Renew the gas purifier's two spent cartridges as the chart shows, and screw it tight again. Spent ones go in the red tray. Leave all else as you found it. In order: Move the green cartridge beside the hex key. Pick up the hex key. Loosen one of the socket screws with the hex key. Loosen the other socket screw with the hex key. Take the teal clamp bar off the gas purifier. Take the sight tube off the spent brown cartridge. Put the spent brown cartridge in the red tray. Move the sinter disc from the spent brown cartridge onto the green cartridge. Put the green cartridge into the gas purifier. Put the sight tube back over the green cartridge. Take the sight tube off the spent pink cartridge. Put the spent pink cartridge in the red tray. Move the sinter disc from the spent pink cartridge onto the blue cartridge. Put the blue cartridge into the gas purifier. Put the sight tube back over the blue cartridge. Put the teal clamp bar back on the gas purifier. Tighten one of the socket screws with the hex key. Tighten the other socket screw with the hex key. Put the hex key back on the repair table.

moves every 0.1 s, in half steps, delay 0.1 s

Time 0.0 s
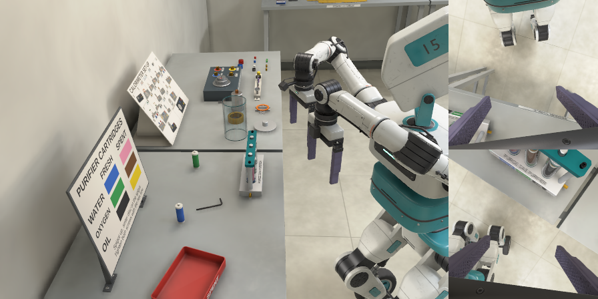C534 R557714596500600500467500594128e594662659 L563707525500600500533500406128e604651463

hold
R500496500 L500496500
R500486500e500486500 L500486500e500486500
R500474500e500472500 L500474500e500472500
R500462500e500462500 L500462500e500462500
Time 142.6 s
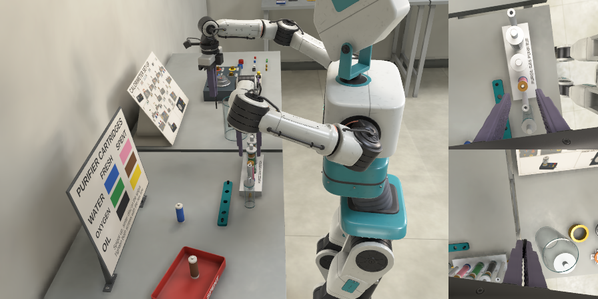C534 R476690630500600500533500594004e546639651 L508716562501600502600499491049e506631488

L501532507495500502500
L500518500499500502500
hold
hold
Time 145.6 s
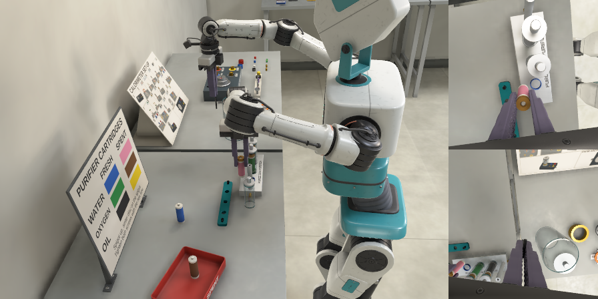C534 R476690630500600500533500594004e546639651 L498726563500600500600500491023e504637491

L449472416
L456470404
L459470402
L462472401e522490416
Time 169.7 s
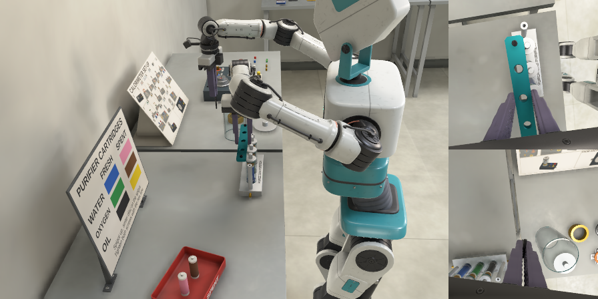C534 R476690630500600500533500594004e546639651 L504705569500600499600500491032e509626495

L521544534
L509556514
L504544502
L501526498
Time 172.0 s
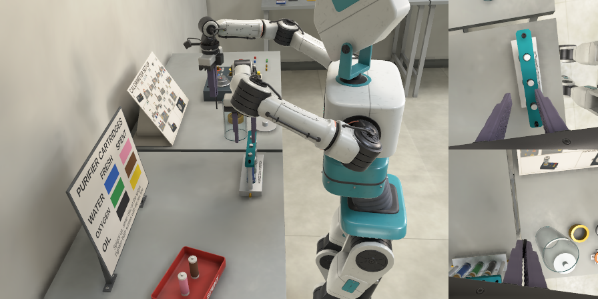C534 R477690630500600500531500595004e547639651 L502707572500600500600500491047e509628498

R568506441498450499500e529496527 L417484435e492504451
R577508432499442497500e525500525 L415490434498500499503e494508456
R580508429499442497500e519502519 L417494435
R578508430499442497500e514500512 L417496435
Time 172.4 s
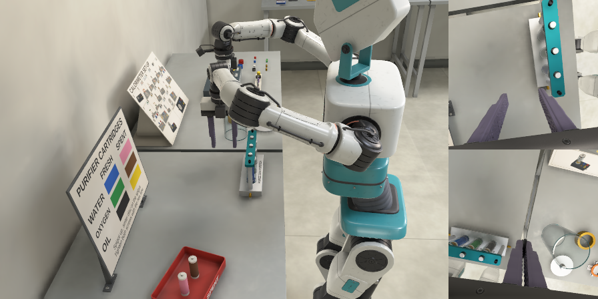C534 R490692618499600501496499600004e553638657 L484703558500600500600500491060e507629486

R574508433499444497500 L416498437
R560506446499454497500 L416498437
R541504465497470496500 L419500439
R522502480497484496500 L434502449
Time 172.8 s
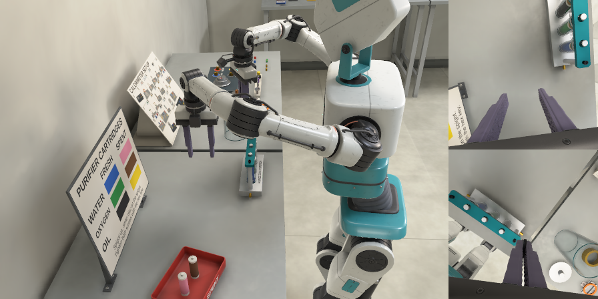C534 R506693604499600501458499591004e555638659 L466702544501600500600499491060e505633480

R510502490498492499500 L455502465
R506502494500496500500 L474500481
R503500499
hold
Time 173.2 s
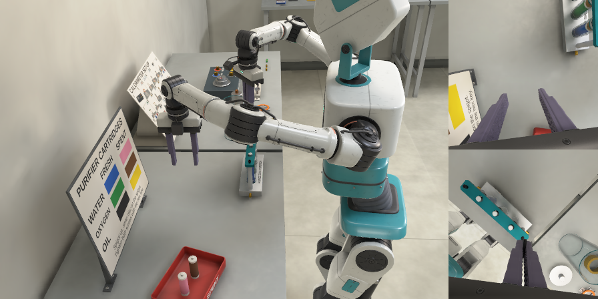C534 R509694601500600500450500587004e555639659 L455703535501600500600499491060e504636479

hold
L500500500
R502508501
R504526502
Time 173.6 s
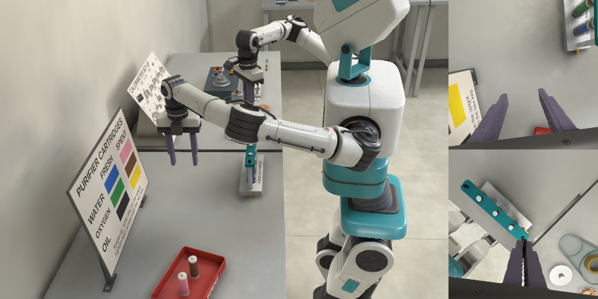C534 R509694601500600500450500587004e555639659 L455703535500600500600500491060e504636479

R505530503
R502520501
R500510500
R500508500
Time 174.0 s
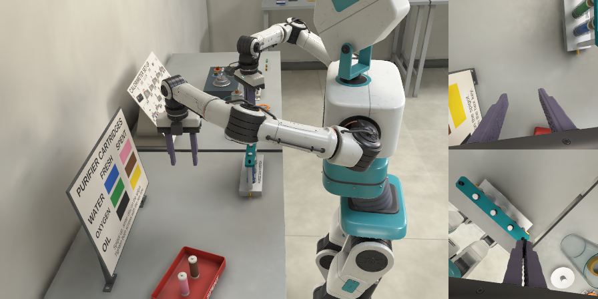C534 R510699601500600500450500587004e555641660 L455703535500600500600500491060e504636479

R500508500500502500500
R500508500500508500500
R499506502500522500500
R499506502500538500500
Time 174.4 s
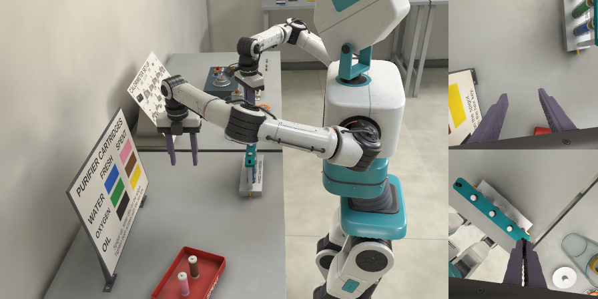C534 R510700601500600500454500589004e555642661 L455703535500600500600500491060e504636479

R499506502500536500500e503492499
hold
R500502500500504500500
hold
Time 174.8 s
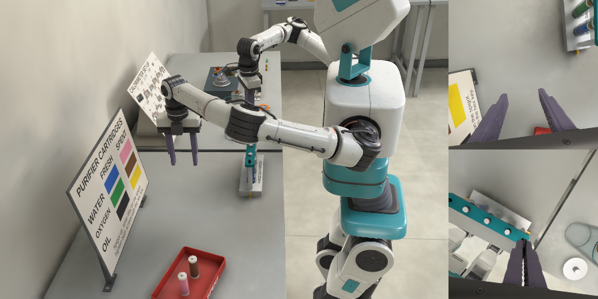C534 R510701602500600500473500596004e556641660 L455703535500600500600500491060e504636479

hold
R501502503500546500500
R501502507500594500500
R501502507500610500500e510486503
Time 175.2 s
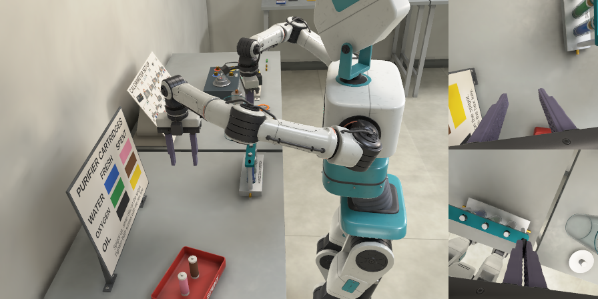C534 R510701602500600500507500600004e556640661 L455703535500600500600500491060e504636479

R503502506500612500500
R503502506500612500500
R504502505500612500500e511484501
R505502503500612500500
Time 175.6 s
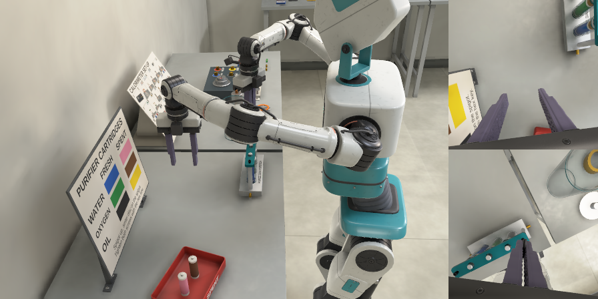C534 R510701603500600500573500568004e558638661 L455703535500600500600500491060e504635479

R507502504500612500500
R506502501498612499500e512482499
R507502499500612500500
R506502497500612500500
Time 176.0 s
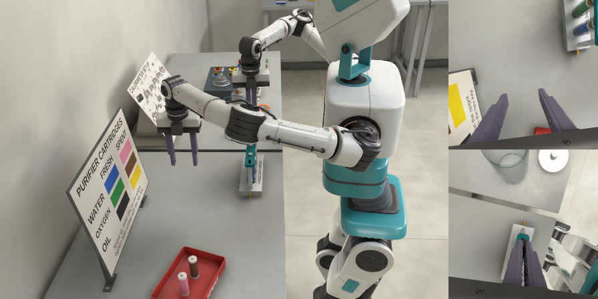C534 R512701604500600500599500490004e560634661 L455703535500600500600500491060e504636479

R506502497500612500500e507480495
R505502496500612500500
R505502496500612500500
R503502495500612500500e504476488
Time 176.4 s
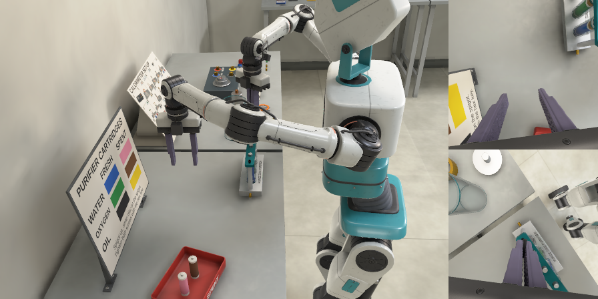C534 R513701603500600500549500413004e562629660 L455703535500600500600500491060e504636479

R501502494500612500500
R499502493500612500500
R499502493500612500500e504474484
R497502494500612500500
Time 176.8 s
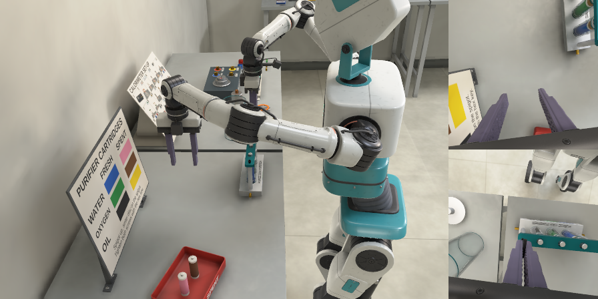C534 R513701602500600500476500403004e563625658 L455703535500600500600500491060e504636479

R496502495500612500500
R496502495500612500500
R495502497500612500500e503470477
R494502499501612498500
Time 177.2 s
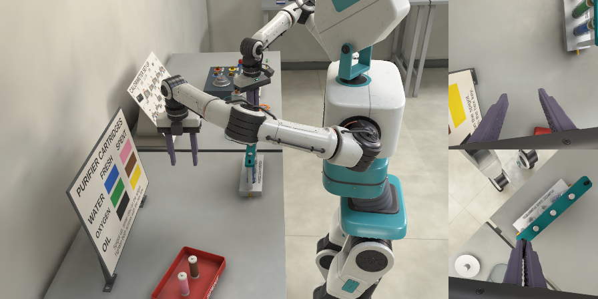C534 R512701600500600500407500464004e564617653 L455703535500600500600500491060e504636479

R494502499501604498500
R496496500502560501500
R500488500500506500500
R504488502500450500500
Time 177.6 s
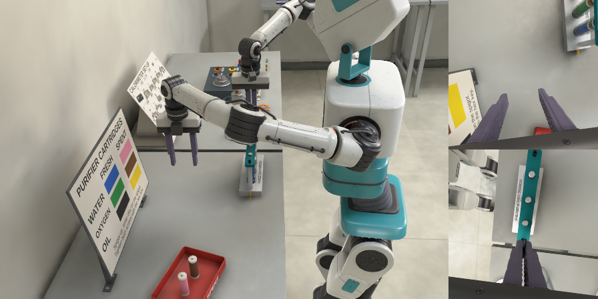C534 R511700600500600500400500510004e564614650 L455703535500600500600500491060e504636479

R506494501500406500500e498518517
R506498501500388500500
R505500503500386500500
R504502505500386500500
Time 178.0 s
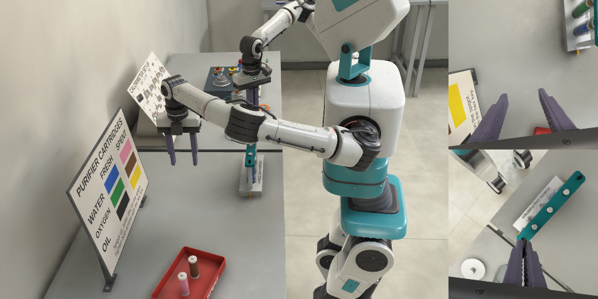C534 R513699601500600500424500435004e564619654 L455703535500600500600500491060e504635479

R503500506500384500500e498526517
R503500506500384500500
R501500507500386500500
R499500506498386499500e495524513
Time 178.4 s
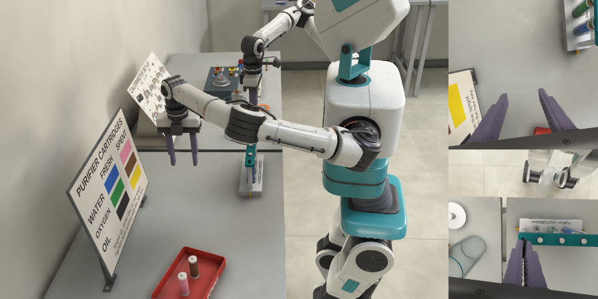C534 R513699602500600500501500400004e563625658 L455703535500600500600500491060e504636479

R496500507498384499500
R497500505500384500500
R495502504500386500500e494520508
R494502503500386500500
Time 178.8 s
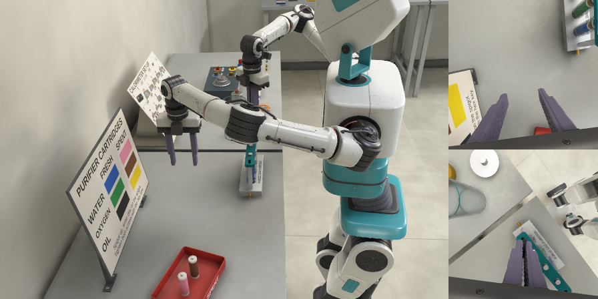C534 R513699603500600500570500429004e562630660 L455703535500600500600500491060e504636479

R494500503500384500500
R495500502500384500500e492518502
R493500501500384500500
R492500498500384500500
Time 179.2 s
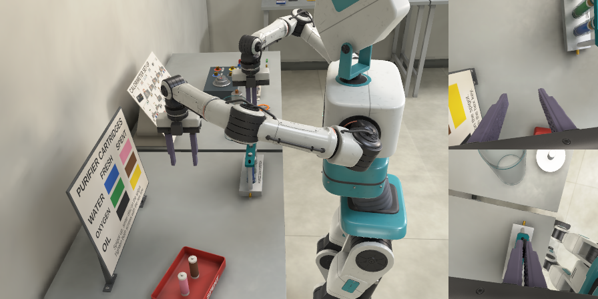C534 R511699604500600500600500509004e560634661 L455703535500600500600500491060e504636479

R493502496500386500500e489514499
R496502495500386500500e490510497
R497500494500384500500
R497500494500384500500
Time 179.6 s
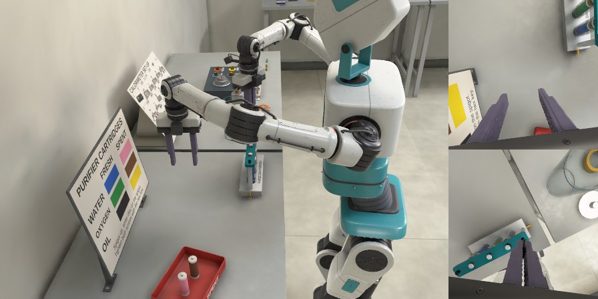C534 R510699603500600500548500588004e557638661 L455703535500600500600500491060e504635479

R499500493500384500500e490512497
R499500493500384500500
R501500494500394500500
R502502496500434500500
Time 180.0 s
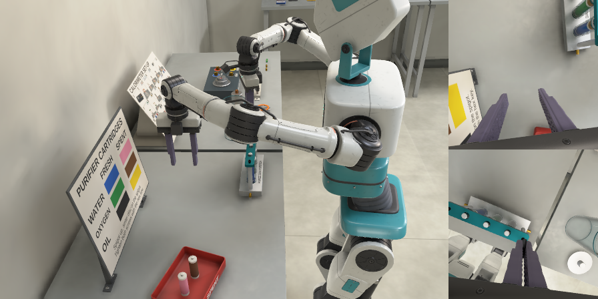C534 R510699601500600500465500594004e555642661 L455703535500600500600500491060e504635479

R501504498
R500508500500496500500
R500510500
hold
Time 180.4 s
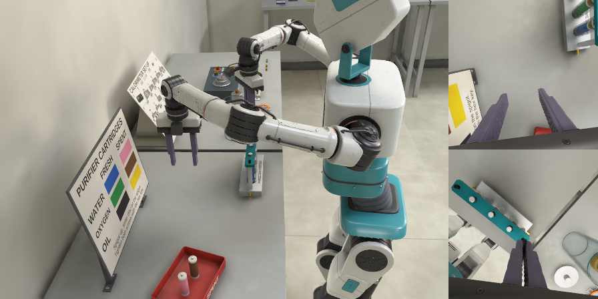C534 R510701601500600500455500589004e555643661 L455703535500600500600500491060e504635479

hold
R499502502500550500500e506488501
R499502506500598500500
R501502507500614500500
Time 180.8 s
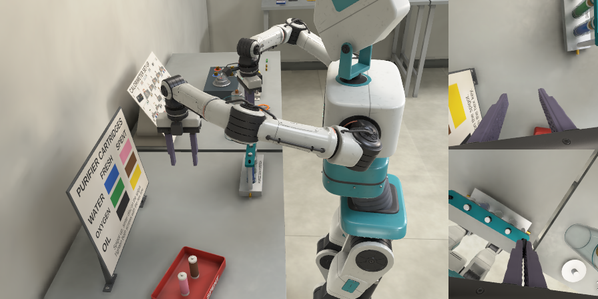C534 R510701602500600500479500598004e555642661 L455703535500600500600500491060e504635479

R501502507500616500500e508488502
R503502506500616500500
R503502506500616500500e511482501
R504502505500616500500
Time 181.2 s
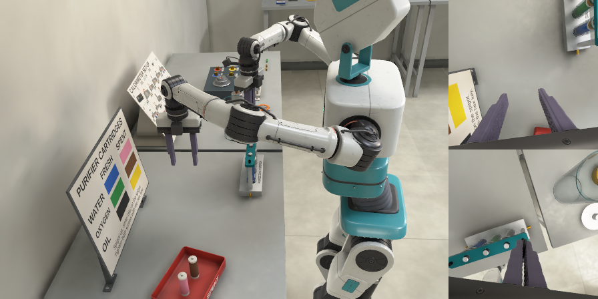C534 R510701603499600500562500578004e557639661 L455703535500600500600500491060e504635479

R505502503500616500500
R508502502500616500500e510482498
R506502501500616500500e512480499
R507502499500616500500
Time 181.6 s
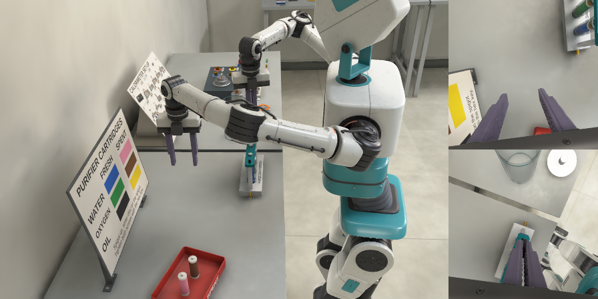C534 R512701604500600500600500502004e559635661 L455703535500600500600500491060e504636479

R506502497500616500500e506482497
R506502497500616500500
R505502496500616500500e506478492
R504502493500616500500
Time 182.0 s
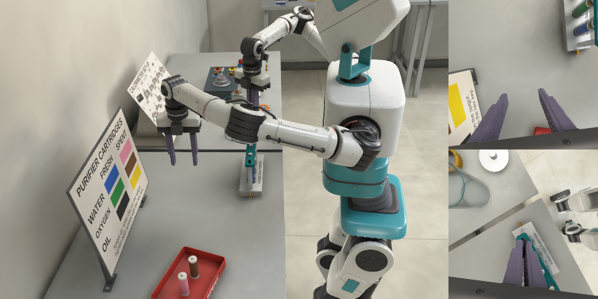C534 R513701603500600500565500424004e561631661 L455703535500600500600500491060e504635479

R502502492500616500500
R501502494500616500500e505474487
R499502493500616500500
R497502494500616500500
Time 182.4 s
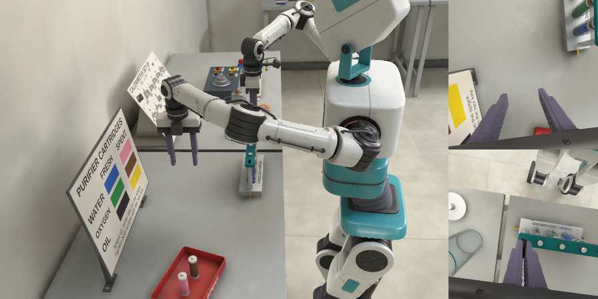C534 R513701602500600500482500402004e562626658 L455703535500600500600500491060e504636479

R497502494500616500500e502472483
R496502495500616500500
R493502496500616500500
R492502498500616500500
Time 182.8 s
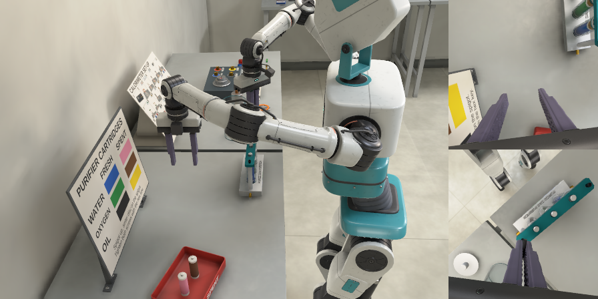C534 R512701601500600500413500452004e563620655 L455703535500600500600500491060e504635479

R494502499500608500500e504470475
R496496500500564500500
R500488500500508500500
R504488500500450500500
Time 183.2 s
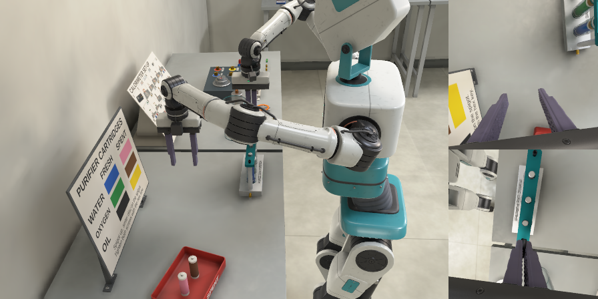C534 R511701600500600500400500510004e564615651 L455703535500600500600500491060e504636479

R506494501500406500500
R505498503500388500500
R504500505500386500500
R504502505500386500500e496524516
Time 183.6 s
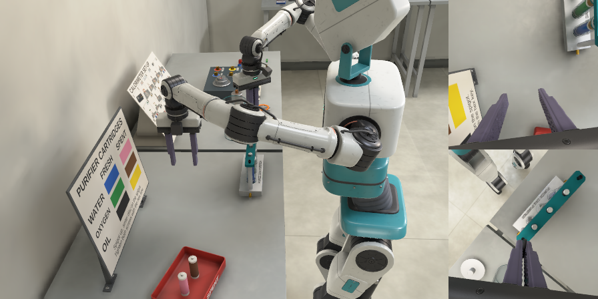C534 R513699601500600500424500435004e563621656 L455703535500600500600500491060e504636479

R504500505500384500500
R503500506500384500500
R501500507500386500500e497524514
R498500508500386500500
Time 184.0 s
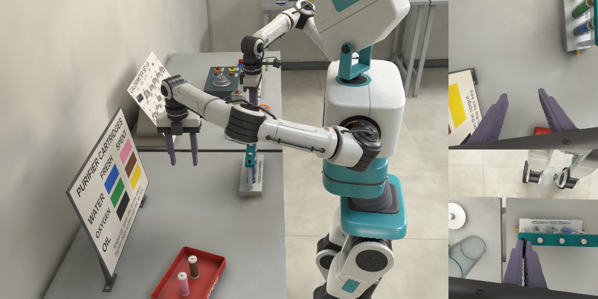C534 R513699602500600500490500400004e562625658 L455703535500600500600500491060e504635479

R497500505500384500500
R495502504498384499500e495522509
R494502506500386500500
R495500504500386500500
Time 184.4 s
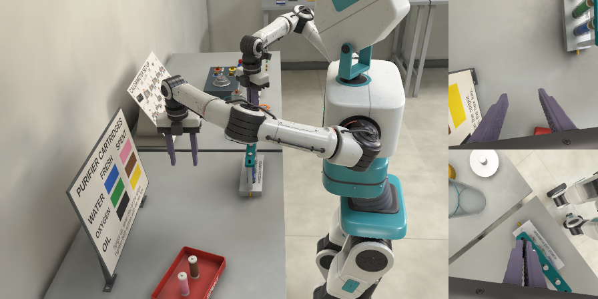C534 R513700603500600500570500429004e561630660 L455703535500600500600500491060e504636479

R495500502500384500500e492518502
R493500501500384500500
R493500501500384500500
R494500499500384500500e489514499
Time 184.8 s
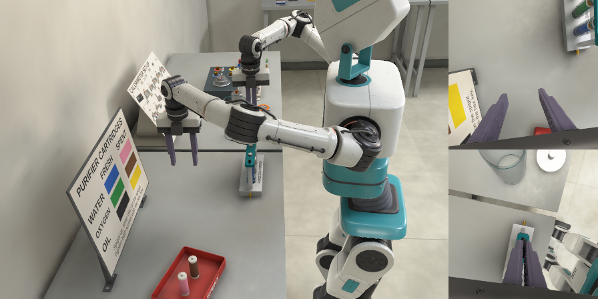C534 R511699604500600500600500509004e560635661 L455703535500600500600500491060e504636479

R495500497500386500500
R494500494500386500500
R497502494500384500500e488514496
R497502494500384500500
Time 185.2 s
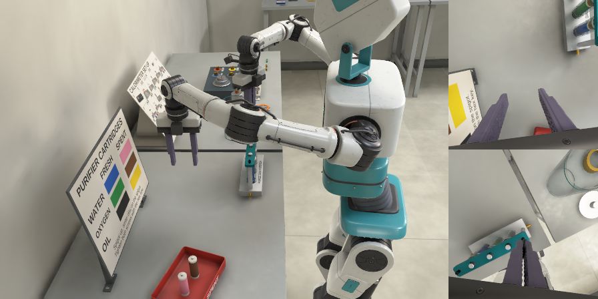C534 R510700603500600500548500588004e557639661 L455703535500600500600500491060e504635479

R498500492500384500500
R501500494500384500500e491508495
R501502494500394500500
R500502496502434501500
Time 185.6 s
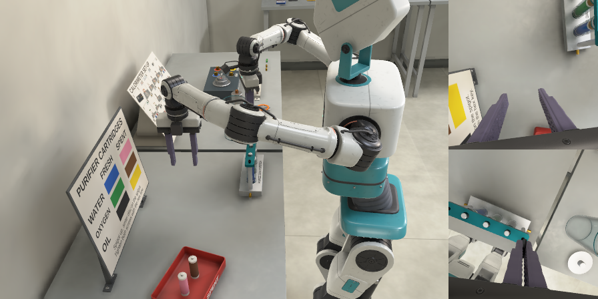C534 R510700602500600500474500596004e555642661 L455703535500600500600500491060e504636479

R501504498502476501500
R502506501500496500500
R502508501
R500506500
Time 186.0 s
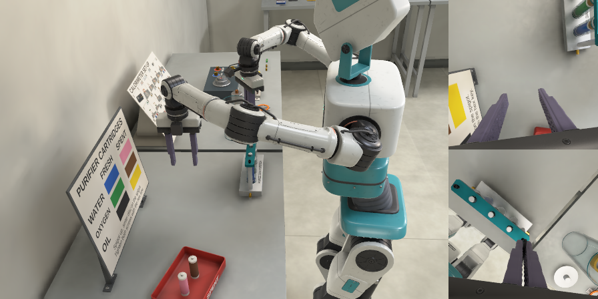C534 R510701601500600500455500589004e555643661 L455703535500600500600500491060e504635479

hold
R500502500
hold
R500502500500508500500
R499502502500548500500
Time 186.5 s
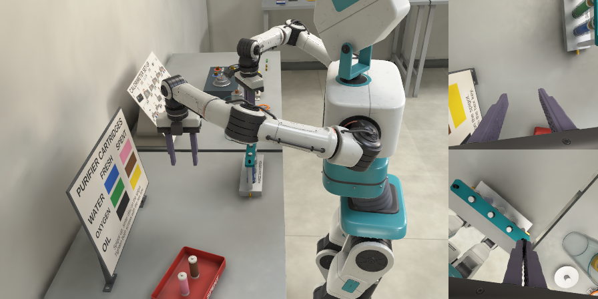C534 R510701601500600500456500590004e555643661 L455703535500600500600500491060e504636479

R499502506500592500500
R501502507500614500500e510486503
R501502507500618500500
R503502506500616500500
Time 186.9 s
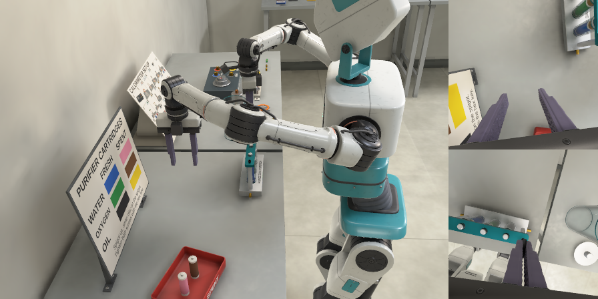C534 R510701602500600500512500599004e556641661 L455703535500600500600500491060e504636479

R503502506500616500500e512484504
R506502506500616500500
R507502504500616500500
R506502501500616500500e511484501
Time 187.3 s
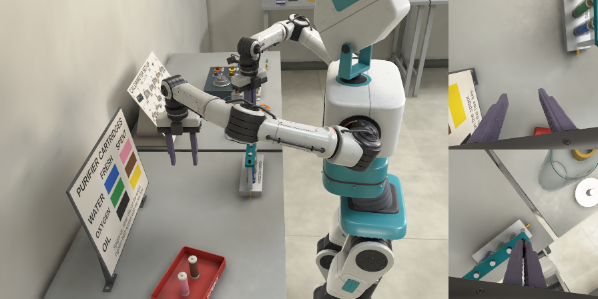C534 R511701604500600500590500544004e559638662 L455703535500600500600500491060e504635479

R506502501500616500500
R507502499500616500500
R506502497500616500500e510480498
R506502497500616500500
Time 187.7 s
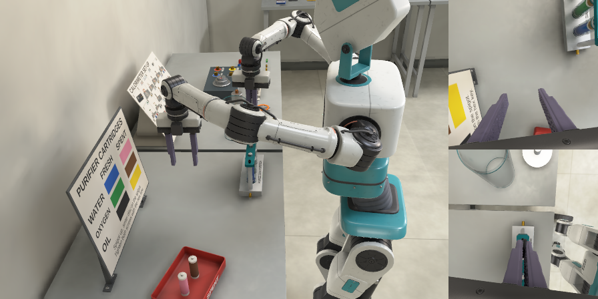C534 R512701604500600500595500469004e560635662 L455703535500600500600500491060e504636479

R506502494500616500500
R504502493500616500500e505478491
R501502494500616500500e504474488
R499502493500616500500
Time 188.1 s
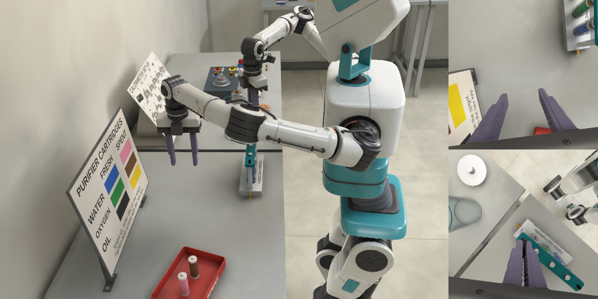C534 R513701603500600500536500407005e561630660 L455703535500600500600500491060e504636479

R499502493500616500500
R497502494500616500500e503474486
R497502494500616500500
R496502495500616500500
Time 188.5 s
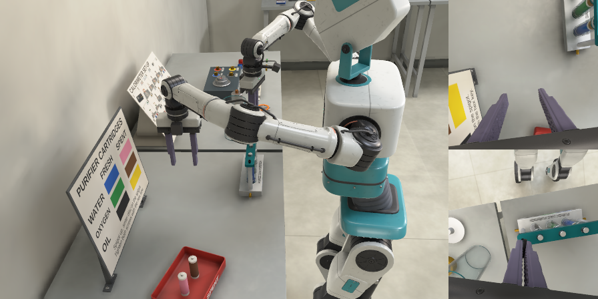C534 R513701601500600500451500413004e562625657 L455703535500600500600500491060e504635479

R495502497500616500500e504472480
R494502499500616500500
R494502499501608498500
R496496500501564498500
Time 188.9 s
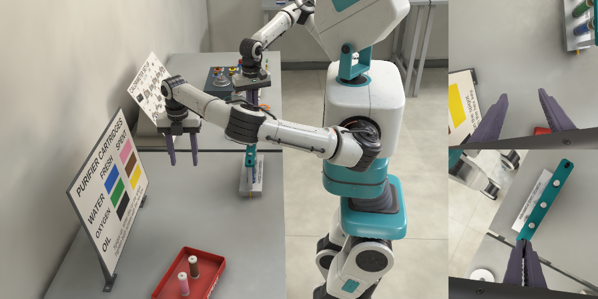C534 R512701600500600499400500493004e563618653 L455703535500600500600500491060e504636479

R500488500500508500500
R504488500500448500500
R506494501500406500500
R505498503500388500500e496522516
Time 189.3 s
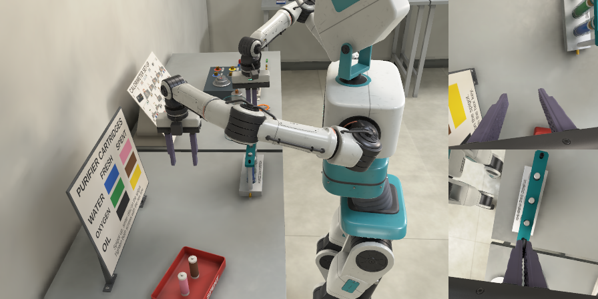C534 R512700600500600500400500494004e563618653 L455703535500600500600500491060e504636479

R504500505500386500500
R504500505500386500500
R504500505499384502500
R503500506499384502500e500522513
